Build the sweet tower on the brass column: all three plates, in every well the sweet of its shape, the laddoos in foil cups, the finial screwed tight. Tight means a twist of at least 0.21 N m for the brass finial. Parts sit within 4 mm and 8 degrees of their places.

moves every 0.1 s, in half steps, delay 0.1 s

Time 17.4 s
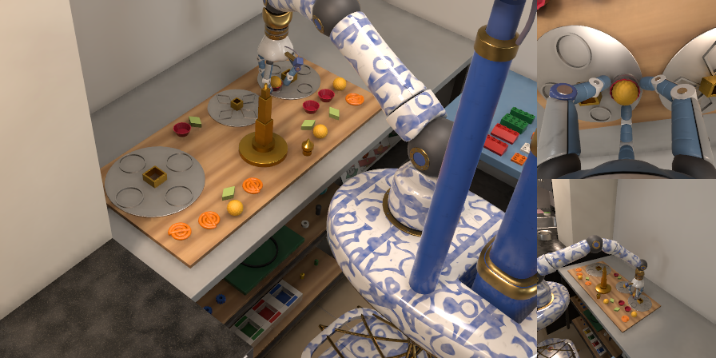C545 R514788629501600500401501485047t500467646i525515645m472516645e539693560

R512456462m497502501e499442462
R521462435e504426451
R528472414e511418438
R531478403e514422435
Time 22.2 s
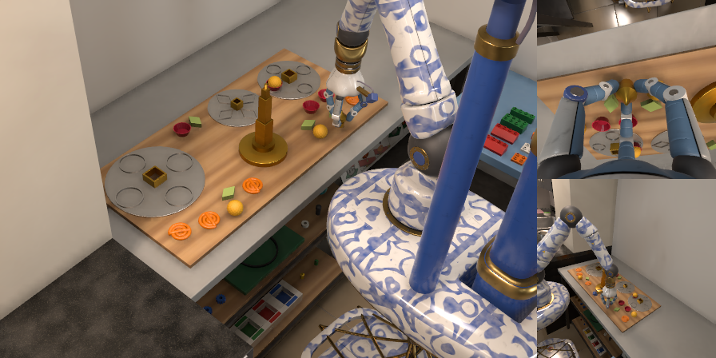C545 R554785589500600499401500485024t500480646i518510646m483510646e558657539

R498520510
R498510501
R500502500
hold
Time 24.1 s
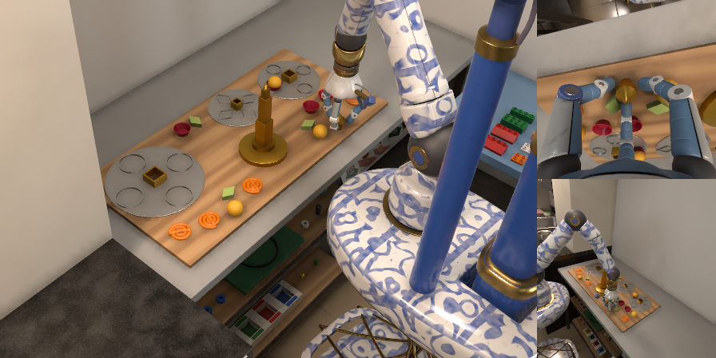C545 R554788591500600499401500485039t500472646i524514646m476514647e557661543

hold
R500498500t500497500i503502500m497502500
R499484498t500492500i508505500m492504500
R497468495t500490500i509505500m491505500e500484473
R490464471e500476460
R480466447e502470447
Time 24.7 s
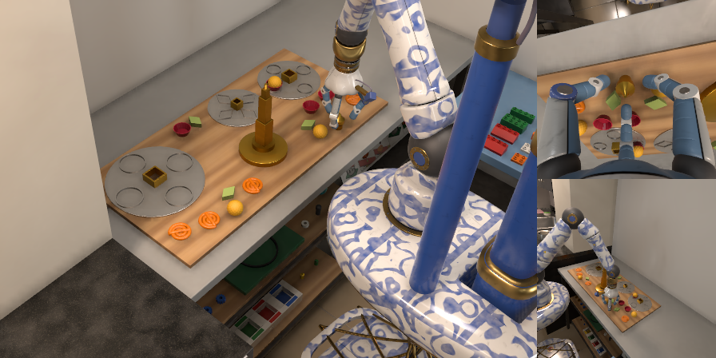C545 R553784590500600500401500485056t500464646i531518647m469518647e557659540

R468474429500502500500
R457484416
R446490413499504498500
R441492416
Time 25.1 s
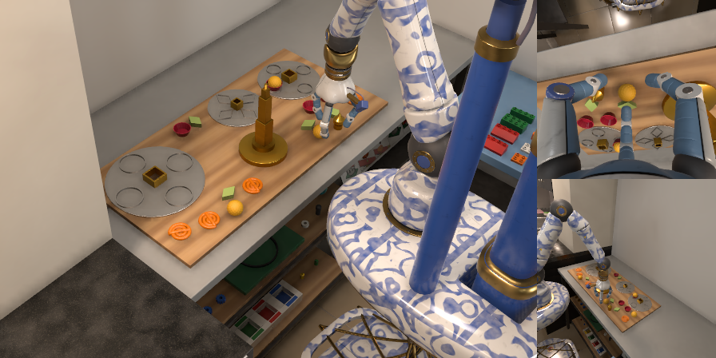C545 R545779574500600500401500487060t500462646i533519647m467519647e557652528

R436494418498504501500
R433496422498504501500
R427500427498504501500
R421502430498504501500
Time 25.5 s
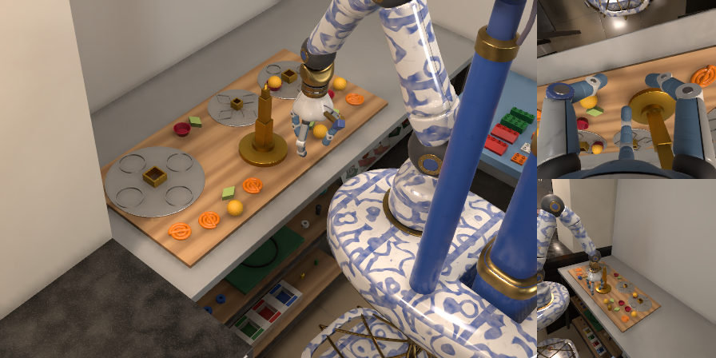C545 R531778557501600500401501490060t500462646i533519647m467519647e555649517

R418502437e464508465
R416502442498502501500
R417506448498504501500
R420510458
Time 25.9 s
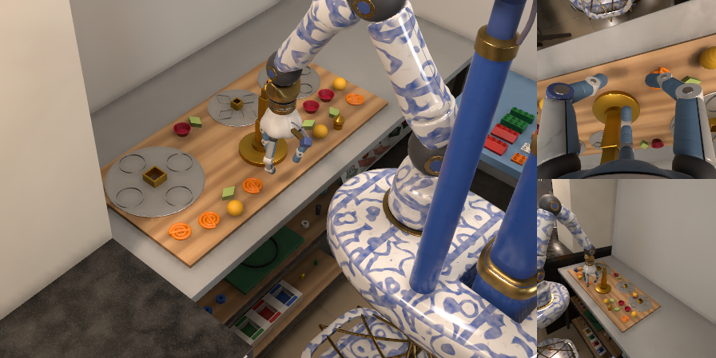C545 R513779543501600500400501492060t500462646i533519647m467519647e548651509

R438512471
R460512483
R480508492
hold
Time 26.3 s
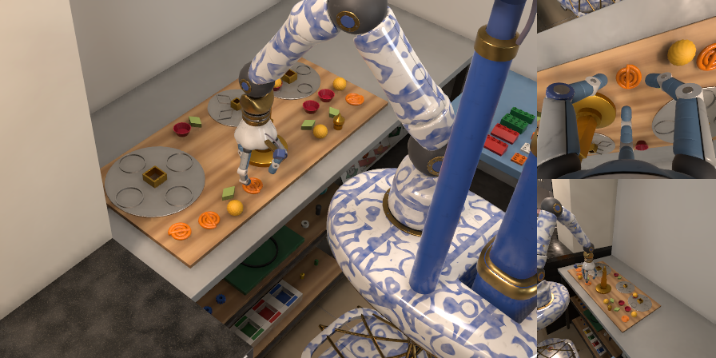C545 R501781538501600500400501493060t500462646i533519647m467519647e540655506

hold
hold
hold
R501516502
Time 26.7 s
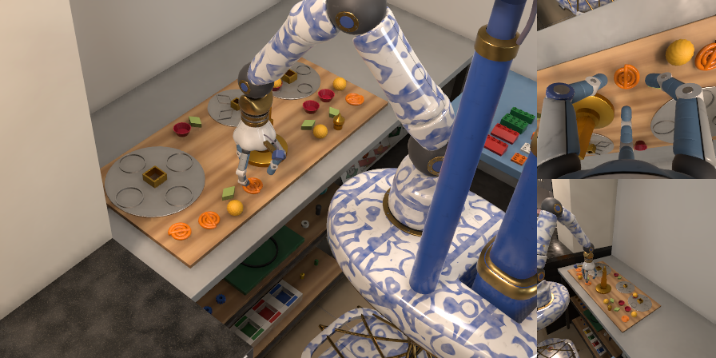C545 R501782538500600500400500493060t500462646i533519647m467519647e540655506

R502534504500502500500
R500540504
R501538502
R500530500
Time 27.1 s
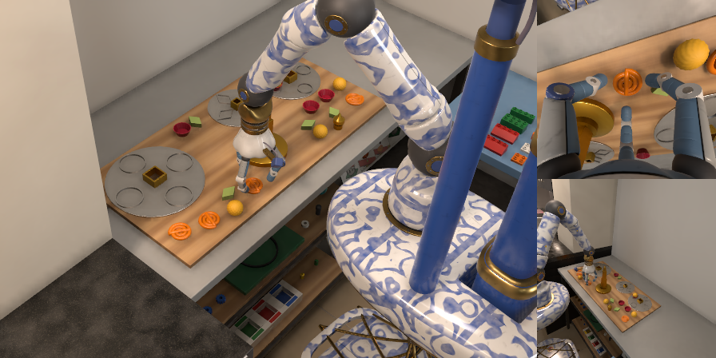C545 R501789538501600500400501494060t500462646i533519647m467519647e536658508

R500520500
R500510500
hold
hold
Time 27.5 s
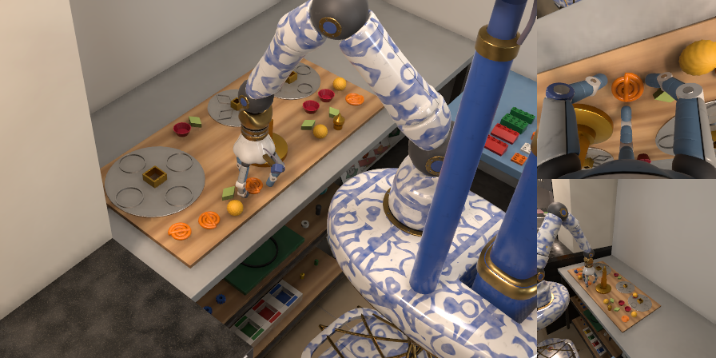C545 R501792538500600500400500494060t500462646i533519646m467518646e534661509

R502506499t500505500i495498500m504498500
R502508499t500511500i491495500m509495500
Rt500511500i490494500m510495500
Rt500510500i491495500m509495500
Rt500503499i497498499m503499499
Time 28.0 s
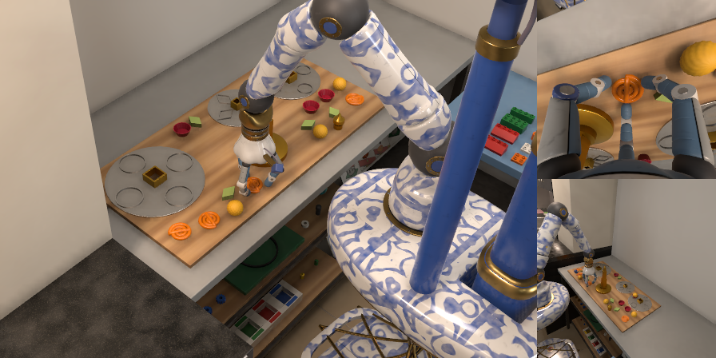C545 R501792538500600500400500494047t500468647i527516647m473515646e534661509

Rt500506497i493496497m506497497
Rm507496497
Rt500507498i492495498m508496498
Rm507496499
hold
R500504500
R497490499
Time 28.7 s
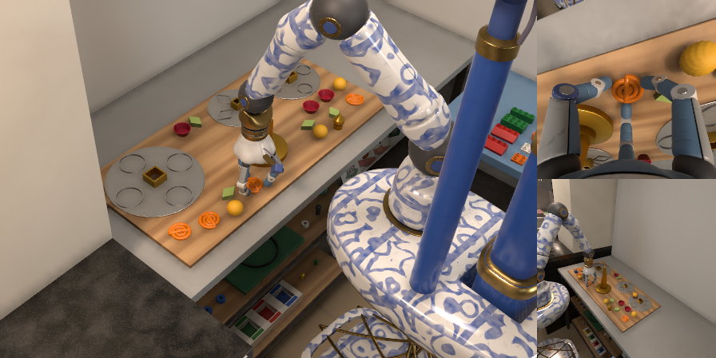C545 R501792538500600500400500494045t500468646i526515646m474515646e533661509

R490474498
R471456492
R448450486500502500500
R426462482500504500500
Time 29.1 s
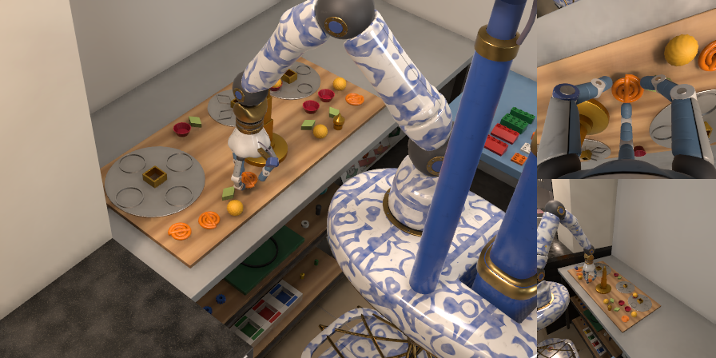C545 R496785537500600500400500494045t500469646i526515646m474515646e536659507

R410478479499506498500e466526473
R402492476499506498500e453538475
R403502473500506500500e452542482
R407510476499506503500e453546488
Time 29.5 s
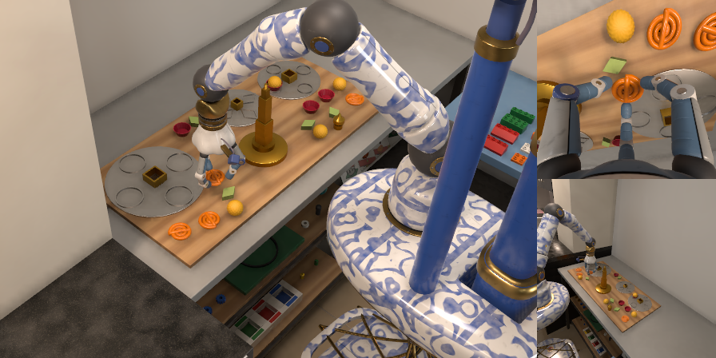C545 R477781533502600500400502499045t500469646i526515646m474515646e529663501

R416514480499506503500
R438518485
R463520490
R484512495
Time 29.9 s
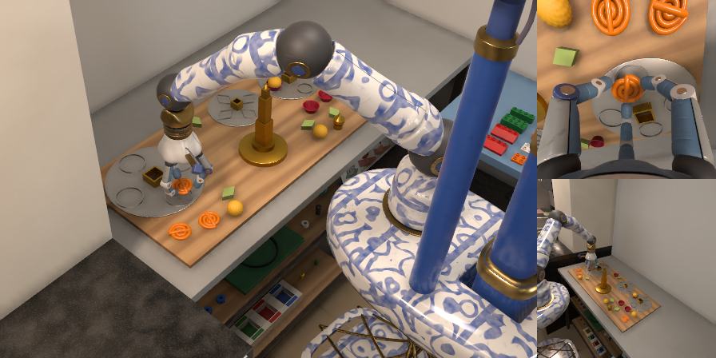C545 R461784529502600500400502502045t500469646i526515646m474515646e520674499

R496504500
hold
hold
hold
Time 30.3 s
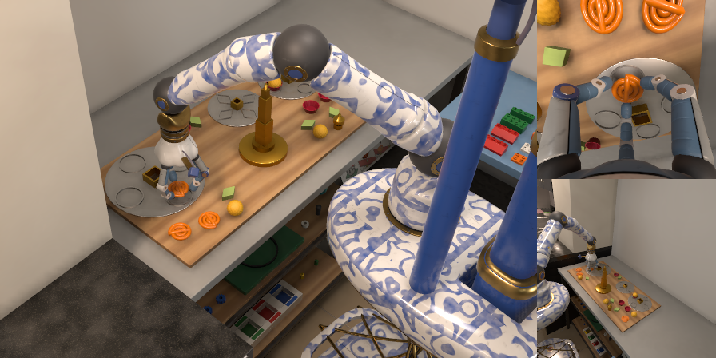C545 R459785528501600500400501502045t500469646i526515646m474515646e518675499

hold
R500510500500502500500
R497522499
R498524501t500506499m507495497
R500516500
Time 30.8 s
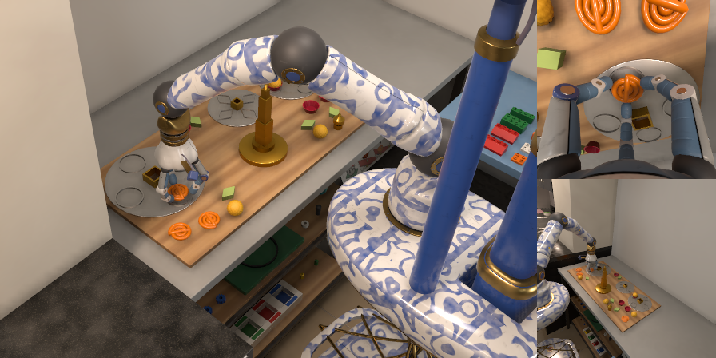C545 R459788528501600500400501503045t500469646i526515646m474515646e517677499

R500508500
hold
R500502500
hold
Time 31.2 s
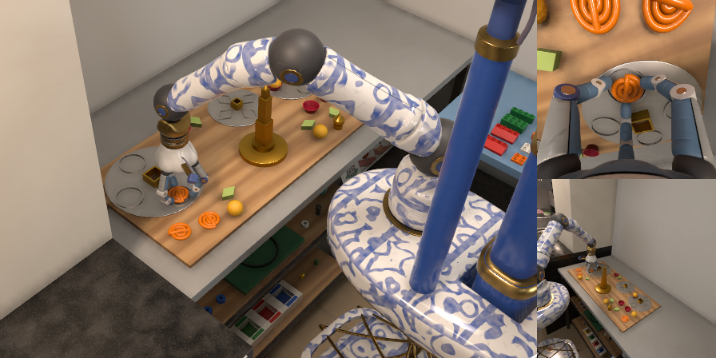C545 R459790528500600500400500503045t500468647i526515646m474514646e517678500

Rt500505498i494497498m505497498
Rt500502500i498499500m502499500
Rt500499500i501500500m499500500
Rt500499500i501501500m499501500
Rt500498500i502501500m498501500
Rt500498499i503502500m497502500
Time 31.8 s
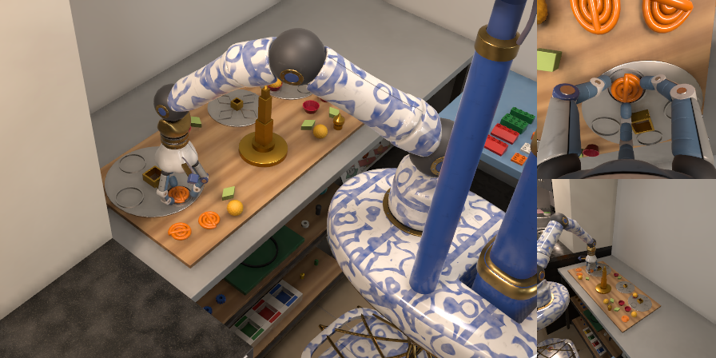C545 R459790528500600500400500503046t500466647i526515646m474514646e517678500

Rt500496500i506503501m494503501
Rt500497500i507504501m493505501
Ri508505501m492505502
Ri508505501m492506502
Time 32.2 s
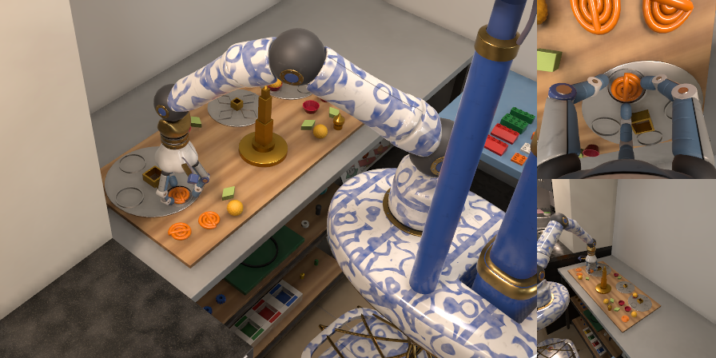C545 R459790528500600500400500503051t500463647i528516646m472515645e517678500

Ri502502501m498502501
Ri499500500m501500500
hold
hold
R498484501i499499500
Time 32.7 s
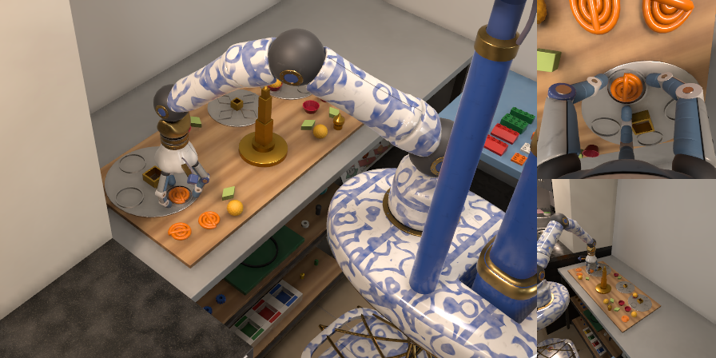C545 R459790528501600500400501503060t500463647i533519647m467519647e517678500

R496468502503498501500
R487462505507486501500
R477464507513474500500
R472474507521464502500
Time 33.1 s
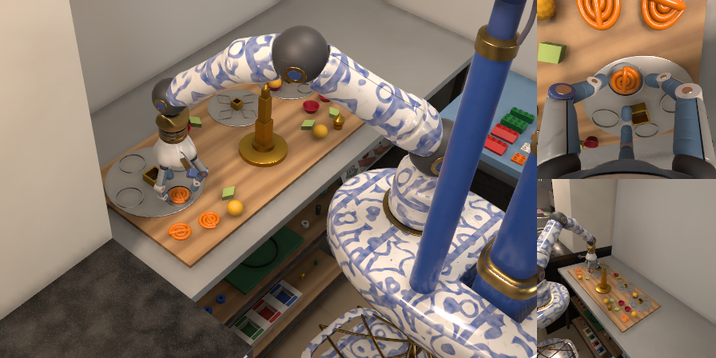C545 R458785529500600502400500498059t500463647i532519647m467519647e518676499

R474484507527458504500
R476490506529454508500
R477494507528454510500
R477494507526456511500
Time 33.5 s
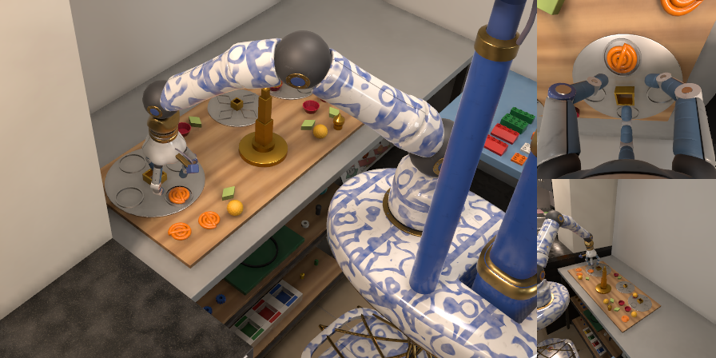C545 R451780531494598519405500468059t500463647i532519647m467519647e519675493

R477496507525456514500
R477496507524454517500
R477498507521456519500
R478504509515466517500
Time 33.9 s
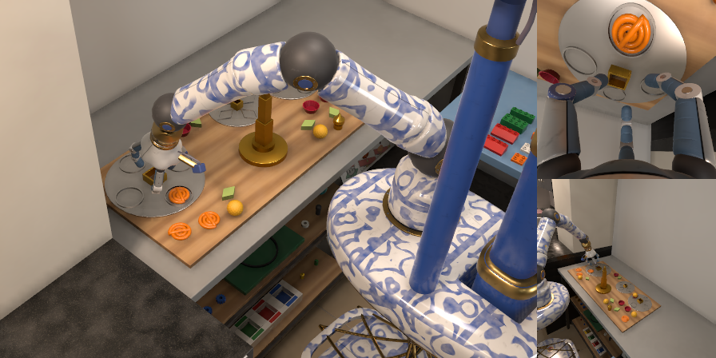C545 R446779533475592532422500438059t500463647i532519647m467519647e521672490

R480506508511476512500
R487504505505488506500
hold
hold
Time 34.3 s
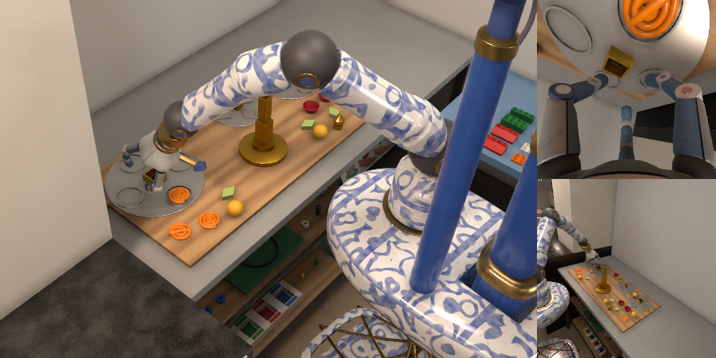C545 R441780535462586533435500424059t500463647i532519647m467519647e521672490

hold
Rt500478500i490494502m511494501
Ri491495503m508495503
Ri491495502m509495502
Rt500493499i490494501m509494501
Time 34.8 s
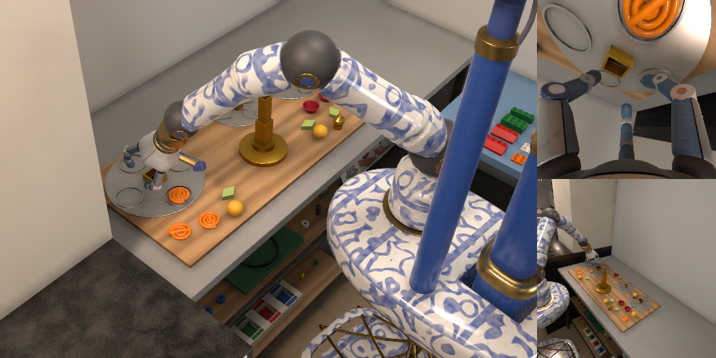C545 R441780535461586533435500424061t500447647i527515649m473516648e521672490

Ri488493499m511493499
Ri487493498m512493499
Ri488493497m513493497
hold
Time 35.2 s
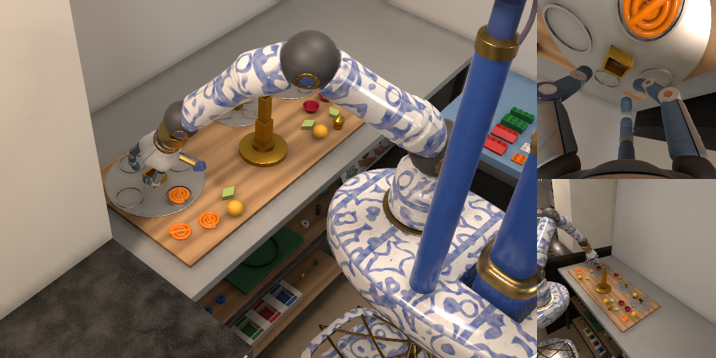C545 R441780535461586533435500424048t500440647i515508649m484509649e521672490

hold
hold
R499516503
R499532503
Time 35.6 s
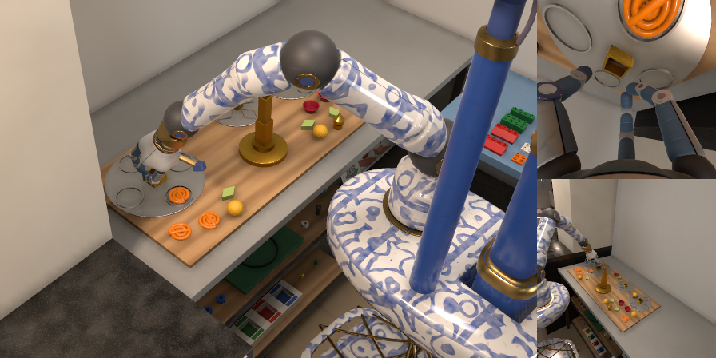C545 R441780535461586533435500424036t500440647i508504647m492504647e521672490

R499538503
R500536500
R500530500
R500520500
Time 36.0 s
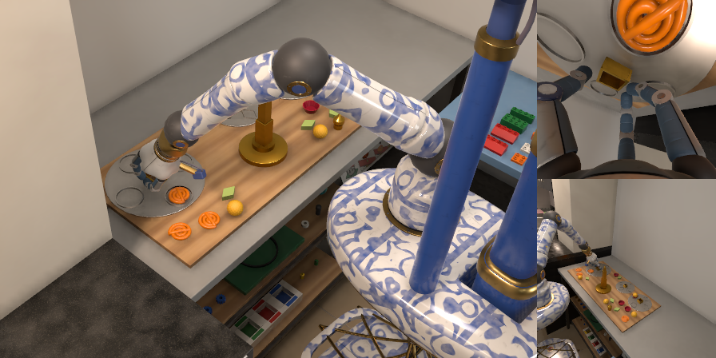C545 R441788535461586533435500424035t500440647i508504647m492504647e518677490

R502510499
hold
hold
Ri502501501
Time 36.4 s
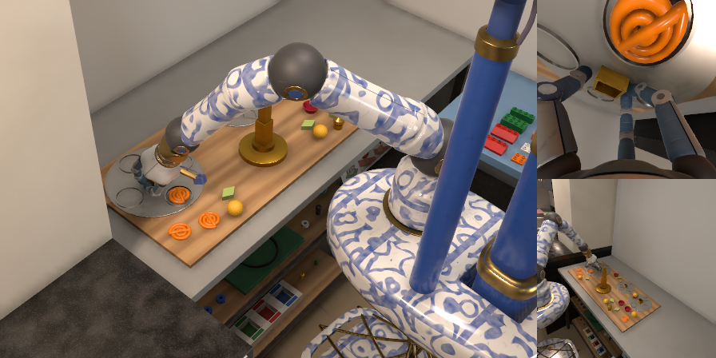C545 R441790535461586533435500424035t500440647i506504646m492504647e517678490

Rt500513500i503501502
Rt500526501i504501502
Rt500516505i505501503
Rt500511505i506501502
Rt500511505i506499502m502497500
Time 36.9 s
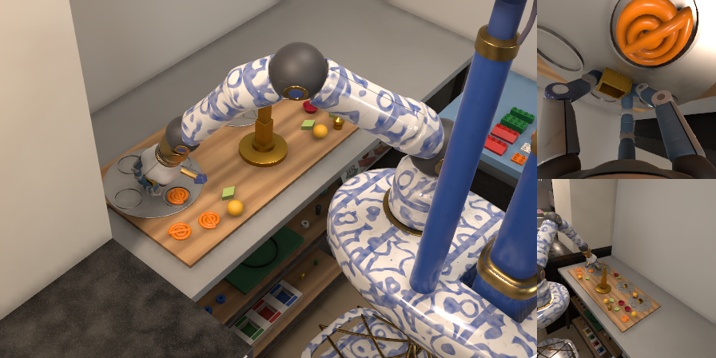C545 R441790535461586533435500424027t500454650i507506647m492506647e517678490

Rt500512504i505497501m502495499
Rt500517502i503495499m503494498
Ri500494497m504492496
Ri497492495m504491495
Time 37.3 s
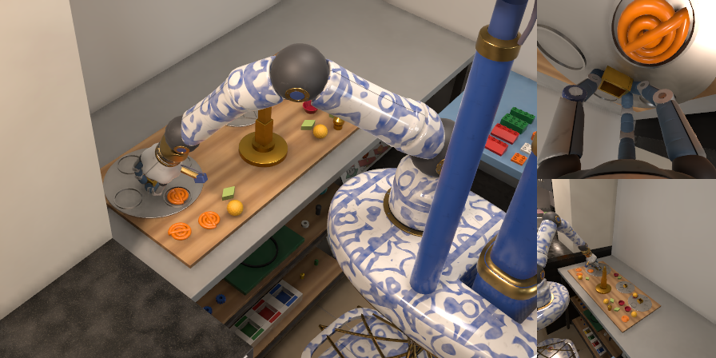C545 R441789535462586534435501424028t500455655i510506648m493506648e517678489

hold
hold
hold
R496500500
R496488500
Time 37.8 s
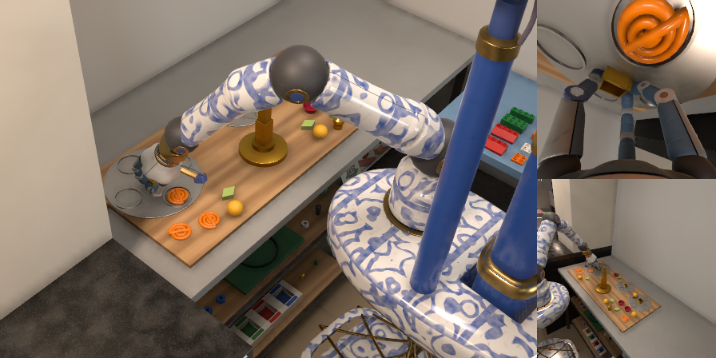C545 R441789535463586535434502425027t500455655i510505647m493505647e517678488

R496480500
R501476502i494497500m499497500
R501482502t500516500i491496499m498495500
R500488500i491495499m497493500
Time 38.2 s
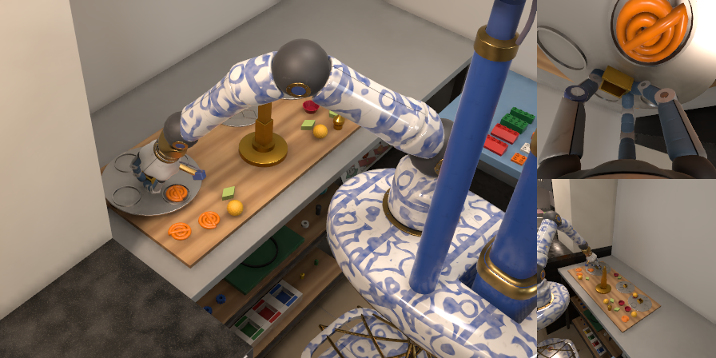C545 R441786535462586533435500424028t500455655i510506647m494506647e518676490

Rt500515500i490490496m498488498
Rt500515500i491486494m501485496
R502496499i493483491m504483493
R502480499
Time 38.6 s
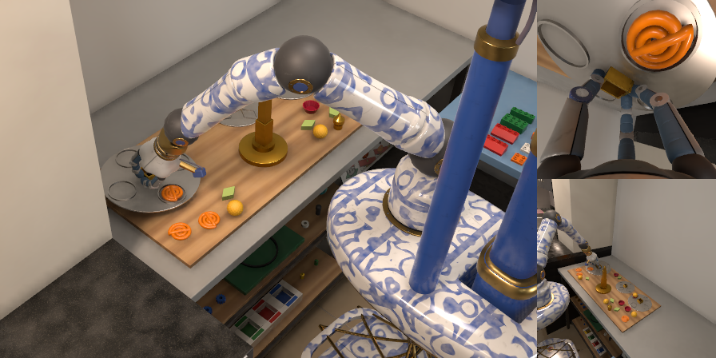C545 R441785535461586533435500424028t500456657i504507649m489506649e519675491

R503460501502502499500
R509440504502512499500i506499500m506501498e522476477
R515424508502524499500i509499500m510503497e527474466
R523414510502534499500i511498500m512503496e530474462
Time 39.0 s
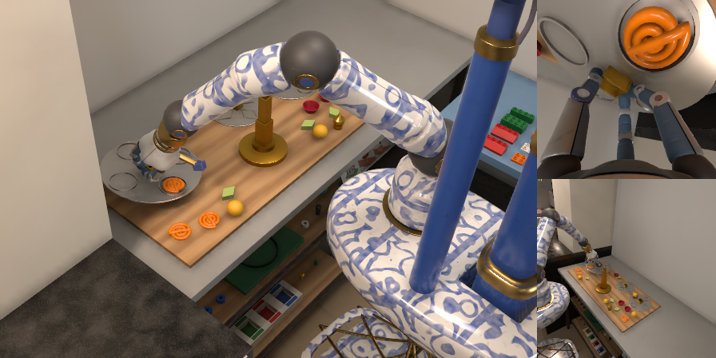C545 R442778536463586535432500427027t500453657i504505647m489504648e522672489

R532412518501540497500i507492498m511496495e529478465
R538416521501544497500t500510500i499488496m501496499
R542424525499546498500i494498499m495497501
R546428528501548497500i492502500m493499502
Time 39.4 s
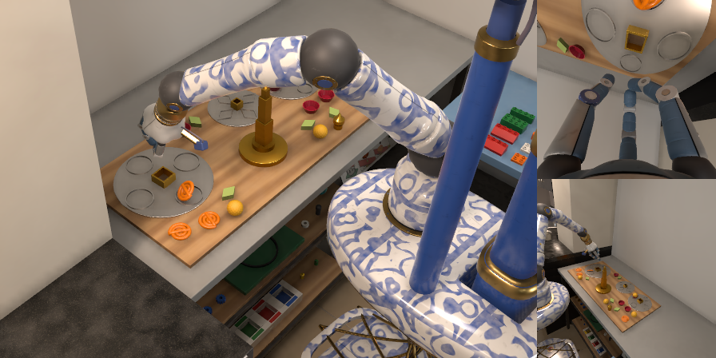C545 R448759539474586543414500448016t500472656i515501646m501505644e529666482

R552432532501550497500i494504501m495500502
R558436533501550497500i496503501
R562440538500550496500m499500501
R566448540500550496500
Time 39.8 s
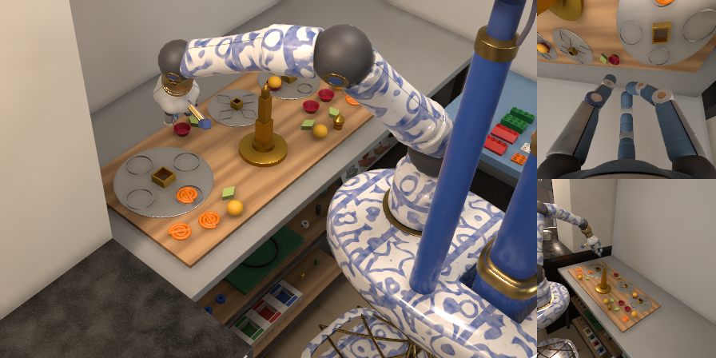C545 R460744546491587549402500482013t500473657i508503647m494504646e533662480

R568454541501550497500
R574462543499550498500e501498506
R576472547499548498500e497500508
R577484548500548496500
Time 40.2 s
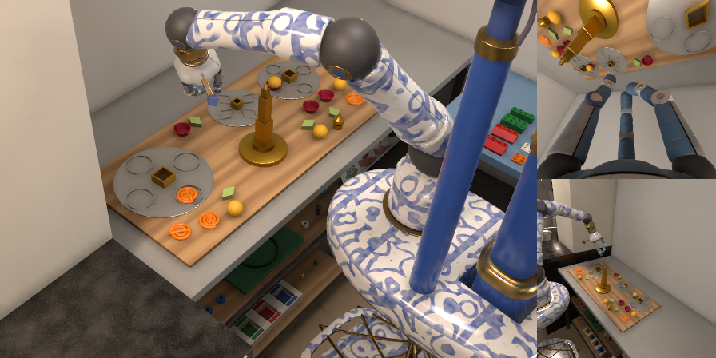C545 R475734555510587548402501518013t500473657i507504647m493504647e535660482

R579492549500546496500
R578506547499542498500
R571516542499536498500
R554522531499524498500
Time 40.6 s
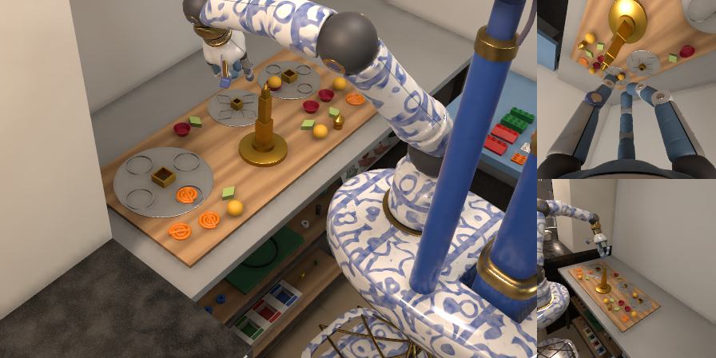C545 R493732565526587541413503550013t500473657i507504647m493504647e535660485

R532522519500514500500
R515512508
R504504503502502499500
hold
